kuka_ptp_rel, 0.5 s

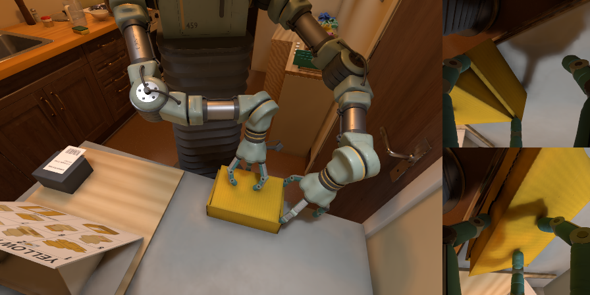R joints 59 -2 -87 83 83 -117 147, 472 75 101, 26 -12 -96, 87 -40 28, 66, tips 0 -46 147, 32 22 146, -32 22 146. L joints 64 28 -81 54 -116 88 61, 570 207 72, -12 -26 -96, 40 87 -29, 131, tips 0 73 147, 64 -36 147, -63 -37 147. Torso joints 485. Base. Camera 838 -88 649, -68 14 -72, 18 98 3

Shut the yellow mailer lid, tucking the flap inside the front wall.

R: PTP_REL {A1 -1.29, A2 0.48, A3 5.04, A4 -5.92, A5 7.72, A6 3.89, A7 -9.90}
R: GRIP(72.3)
R: SET_thumb({thumb_x 0.0, thumb_y -1.6, thumb_z -0.4})
R: SET_index({index_x 5.0, index_y 2.9, index_z 0.3})
R: SET_middle({middle_x -6.0, middle_y 3.4, middle_z 0.3})
L: PTP_REL {A1 -0.01, A2 0.07, A3 0.01, A4 0.09, A5 0.01, A6 -0.02, A7 0.02}
L: GRIP(115.5)
L: SET_index({index_x 0.2, index_y -0.7, index_z -1.1})
